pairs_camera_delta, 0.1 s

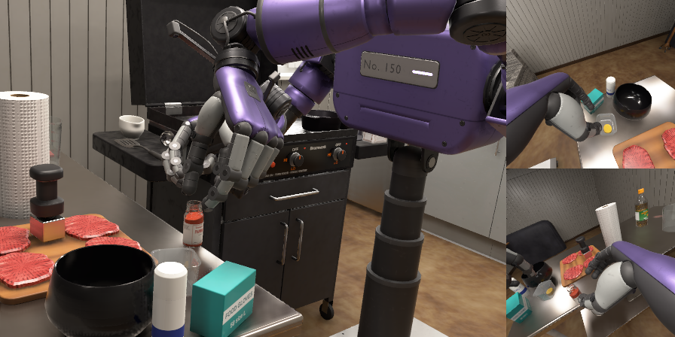R -122 17 1287, -7 77 -63, -100 -9 1, 66, tips 26 36 218, 42 128 219, 11 128 219, -17 70 116, -37 69 104. L -94 41 1008, -44 89 7, -59 -35 73, 26, tips 26 -45 218, 29 -119 220, 8 -76 130, -17 -70 116, -37 -69 104. Camera 462, 8 -96 -27

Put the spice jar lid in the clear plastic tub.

done
